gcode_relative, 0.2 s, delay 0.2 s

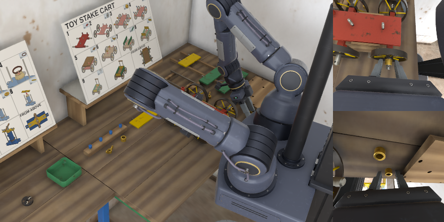R 199 -336 820, -55 -3 -84, 5 -100 0, 39. L 316 -59 865, -12 -56 -82, -98 20 0, 33. Base. Camera -80 1102 1967, 32 -70 -64, -89 -46 6

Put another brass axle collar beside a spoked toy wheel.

T1 G91 G1 X0.0 Y0.0 Z0.0 A0.0 B0.0 C0.0 S0.0
